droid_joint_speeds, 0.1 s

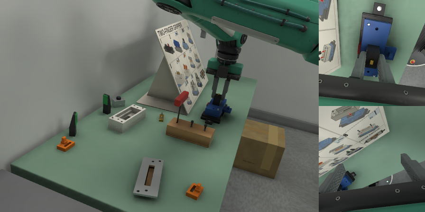R joints 96 27 -83 82 -86 100 -124, 658 -126 1029, 0 0 -100, 0 -100 0, 110. L joints 103 29 -114 120 91 -70 18, 458 84 871, 1 0 -100, -94 -34 -1, 23. Torso joints 577. Camera 27 927 1217, 58 -71 -41, -74 -67 12

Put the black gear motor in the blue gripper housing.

[0.00, 0.00, 0.00, 0.00, 0.00, 0.00, 0.00, 0.00, -0.04, -0.01, -0.02, -0.01, -0.05, 0.02, 0.01, 1.00, 0.000]
